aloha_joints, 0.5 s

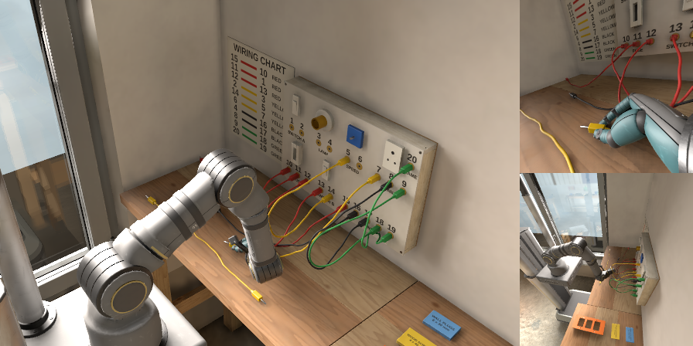R joints 1 58 3 109 -71 -55 79, 462 190 10, -22 78 -59, 96 28 1, 0, tips 14 30 104, 14 49 106, 6 37 59. Torso joints 574. Base. Camera -183 -690 993, 52 64 -57, 77 -63 0
[0.025, 1.015, 0.046, 1.894, -1.231, -0.959, 1.382, 0.00, 0.014, 0.030, 0.104, 0.014, 0.049, 0.106, 0.006, 0.037, 0.059, 0.574, 0.000, 0.000, 0.000]

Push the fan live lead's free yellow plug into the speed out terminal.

[0.071, 0.719, 0.021, 2.178, -1.262, -0.983, 1.356, 0.01, 0.013, 0.041, 0.101, 0.015, 0.037, 0.101, 0.006, 0.037, 0.055, 0.574, 0.000, 0.000, 0.000]
